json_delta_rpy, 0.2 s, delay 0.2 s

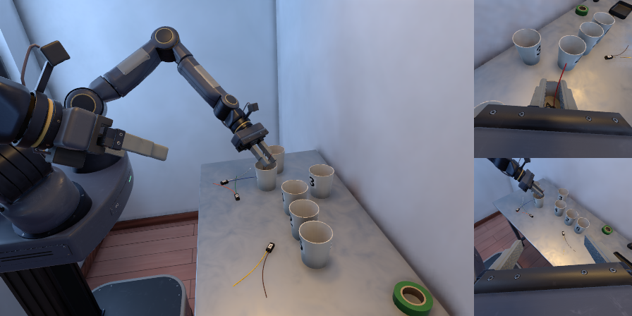R 346 -310 332, 61 50 -62, 73 -66 18, 110. L 615 24 101, 48 -62 -62, -79 -61 1, 22. Camera 484 -724 511, 4 89 -46, 99 -10 -9

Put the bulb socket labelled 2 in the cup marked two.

{"left": {"position": {"x": -1.1, "y": 2.5, "z": 8.5}}}
